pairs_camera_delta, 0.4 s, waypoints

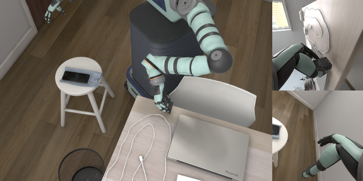R -467 -425 1647, 0 55 84, -81 50 -32, 81, tips 12 -10 103, 18 89 104, 3 90 105. L 142 71 1226, 66 59 46, 34 -78 52, 18, tips 13 -18 104, 12 -59 105, 5 -37 53. Camera 1846, 0 -55 -83

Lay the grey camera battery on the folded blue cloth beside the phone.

R: position x=+0 y=-1 z=+0 rotation rx=+0.0 ry=+0.1 rz=+0.0 thumb thumb_x=+0 thumb_y=+0 thumb_z=+0 index index_x=+0 index_y=+0 index_z=+0 middle middle_x=+0 middle_y=-1 middle_z=+0 | L: position x=-50 y=-33 z=-14 rotation rx=+0.0 ry=+0.8 rz=+0.5 grip=-15 thumb thumb_x=+2 thumb_y=-20 thumb_z=-5 index index_x=+3 index_y=+20 index_z=-6 middle middle_x=+0 middle_y=+0 middle_z=+0
